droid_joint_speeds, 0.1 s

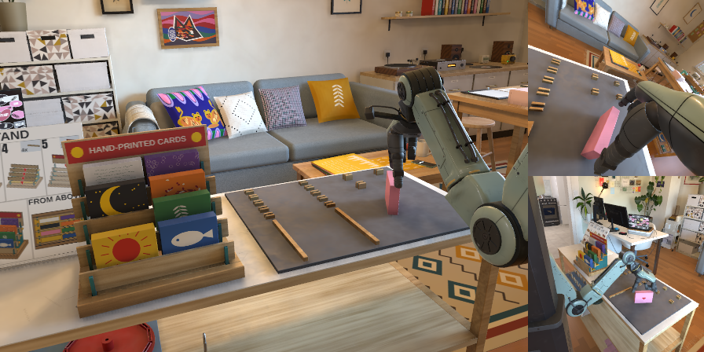R joints 72 15 115 -15 -95 19, 212 -531 102, 0 1 -100, -13 -99 -1, 82, tips 20 -13 148, 19 125 148, 8 52 90, -13 48 80. Torso joints 593. Base. Camera 463 467 469, 8 -93 -35, -100 -7 -4

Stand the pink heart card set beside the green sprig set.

[0.00, -0.08, -0.08, 0.00, 0.15, 0.04, 0.28, 0.000, 0.000, 0.000, 0.000, 0.000, 0.000, 0.000, 0.000, 0.000, 0.000, 0.000, 0.000, 0.000, 0.000, 0.000, 0.00]
